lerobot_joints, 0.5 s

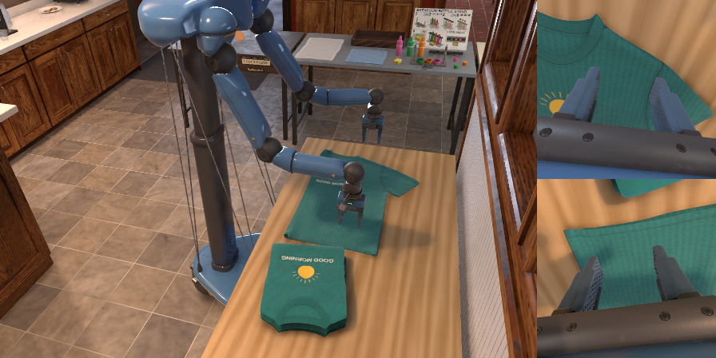R joints 8 21 72 0 -93 -97, 560 -281 933, 0 0 -100, -100 1 0, 60. L joints 13 24 67 0 -91 -104, 568 332 933, 0 0 -100, 100 -1 0, 60. Torso joints 839. Base. Camera 686 -1541 2034, -27 77 -58, 95 30 -4
{"right_j1.pos": 7.8, "right_j2.pos": 21.0, "right_j3.pos": 71.8, "right_j4.pos": 0.1, "right_j5.pos": -92.5, "right_j6.pos": -97.0, "right_grip.pos": 64, "left_j1.pos": 13.4, "left_j2.pos": 24.2, "left_j3.pos": 67.0, "left_j4.pos": 0.0, "left_j5.pos": -90.9, "left_j6.pos": -104.1, "left_grip.pos": 63, "t1.pos": 839.1, "forward.pos": 0.0, "left.pos": 0.0, "turn_left.pos": 0.0}

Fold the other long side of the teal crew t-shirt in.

{"right_j1.pos": 7.6, "right_j2.pos": 22.8, "right_j3.pos": 69.1, "right_j4.pos": 0.1, "right_j5.pos": -91.5, "right_j6.pos": -96.8, "right_grip.pos": 64, "left_j1.pos": 13.1, "left_j2.pos": 26.0, "left_j3.pos": 64.1, "left_j4.pos": 0.0, "left_j5.pos": -89.7, "left_j6.pos": -103.8, "left_grip.pos": 63, "t1.pos": 839.1, "forward.pos": 0.1, "left.pos": 0.0, "turn_left.pos": 0.0}
